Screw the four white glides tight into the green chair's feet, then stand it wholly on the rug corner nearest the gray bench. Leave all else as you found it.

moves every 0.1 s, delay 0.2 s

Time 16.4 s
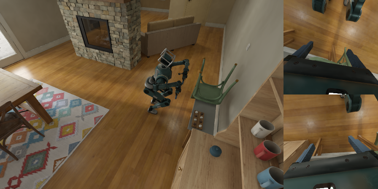C544 R616815575499600501529499596110e542763560 L658816655500600499529501596110e678771727

hold
B500499499
B501496495
B501492490
B502488485
B502484480
B503481475
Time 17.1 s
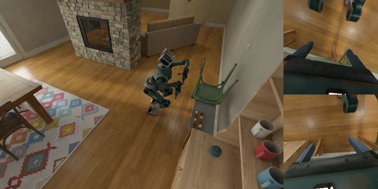C544 R613815572499600501531500595110e538763558 L657816651500600499531501595110e679771722

B503477471
B504474467
B504471463
B504469460
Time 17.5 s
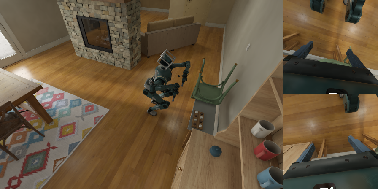C544 R602815560499600501539500592110e526763552 L652816636500600499538501592110e680771703

B504467457
B505464454
B505463453
B505462451
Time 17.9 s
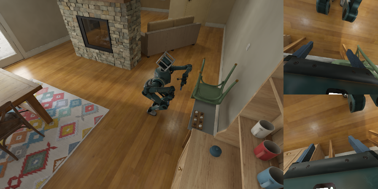C544 R584815544500600501550499587110e506763545 L643816613500600500549500587110e678771675

B504462450
B504461450
B505461451
B505461450
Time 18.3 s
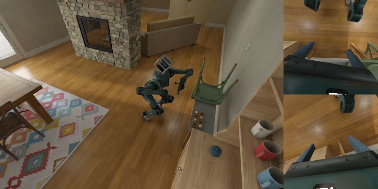C544 R560815528500600501562499578110e483763540 L628816588500600500562500579110e672771644

B505462451
B504463453
B504466456
B504468459
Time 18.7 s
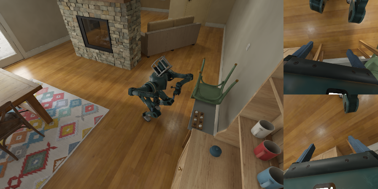C544 R530815514500600501574499567110e459763539 L607816562500600500574500567110e661771613

B504470461
B504473465
B504476469
B503479473
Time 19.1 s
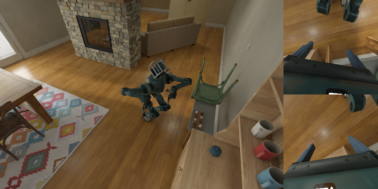C544 R510815508500600501581499559110e440763541 L592816548500600500580500559110e650771591

B502483478
B502486482
B502490487
B501494492
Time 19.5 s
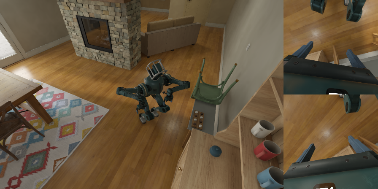C544 R495815505500600501585499553110e429763543 L580816538500600500585500553110e642771578

hold
hold
hold
hold
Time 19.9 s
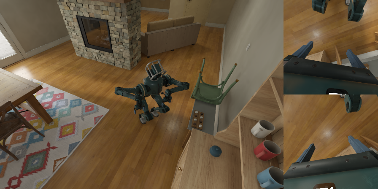C544 R491815505500600501586499551110e427763543 L577816536500600500586500551110e640771576

R501501499499501499460 L500501500499499500460
R509508494495505496460 L503506497495494500460
R518516487490511491460 L506513494489489500460
R526526477485515486460 L510519491484486501460
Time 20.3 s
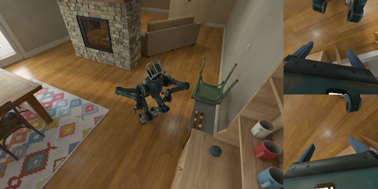C544 R492816504501600499587499550101e427764543 L577817536500600498585501553103e641771576

R532533469482516482462 L512521490480486501460
R537537464480514478500 L514522489478489502500
R538536465479512476500 L515523489477493502500
R536531472481509475500 L516522490477497502500
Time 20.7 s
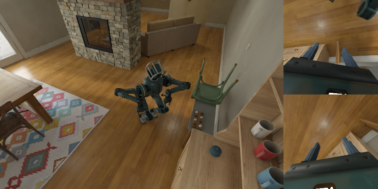C544 R503828494520595475594489531065e426771540 L581825532501596473573517566067e648775583

R532524481484505475500 L516521491478501502500
R529518489487501477500 L517520492478504501500
R529514495489497479500 L518519493478506500500
R531512500488491482500 L517516494478507500500
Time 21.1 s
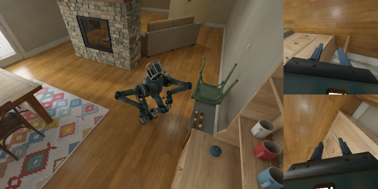C544 R518840483546573449589463526050e426780536 L588835527499582443570541558050e658785593

R535513505486486485500 L518514494476509500500
R541513508481479491500 L520511494474512498500e515529550
R548513508473472496500 L523509495473515495500e511527555
R548511505464469502500 L525509499475520489500e508519556
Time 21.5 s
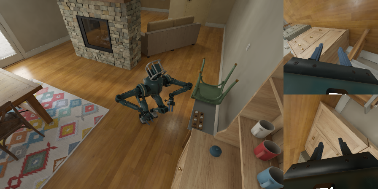C544 R532846483570549447572449548050e428793531 L596842525490558419576557532050e665799611

R546508503457468506500 L527511505478525481500e504509551
R540504502454467509500 L526509507483528474500e502500540
R534502502454466511500 L526506508487530470500e501493529
R531500503456465513500e524516483 L526500507489532468500
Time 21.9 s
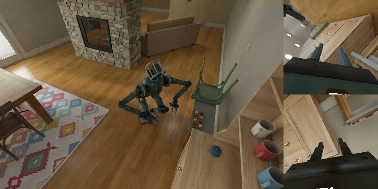C544 R553850485590527465539492592050e436813526 L607846526471533410589543487050e668804632

R531501505458463515500e530510478 L528497507491533465500
R535501508466462518500e540506471 L526495506496533466500
R540500510476465522500e552499464 L524495506501531469500
R544497510486472527500 L522496504508527472500
